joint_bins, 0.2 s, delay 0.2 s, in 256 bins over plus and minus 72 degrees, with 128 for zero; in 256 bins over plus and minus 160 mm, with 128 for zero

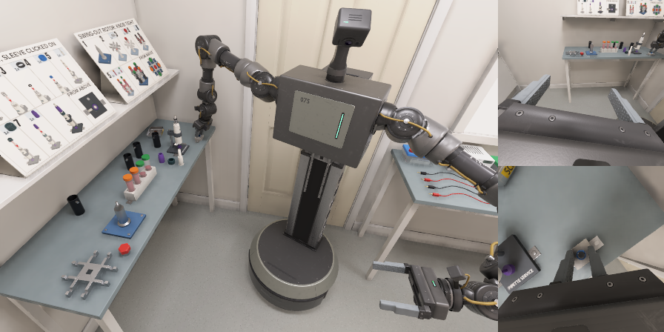R joints 32 111 -120 112 0 -29 -9, 11 -724 34, -2 -42 -91, -100 4 0, 27. L joints 36 73 -47 97 -27 47 -138, 511 350 230, 31 -93 -20, -94 -27 -20, 110. Torso joints 742. Base. Camera 972 235 828, -67 -42 -61, -55 83 4

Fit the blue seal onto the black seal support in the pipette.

128 128 129 128 127 128 128 49 128 128 128 128 128 128 128 255 128 128 128 128
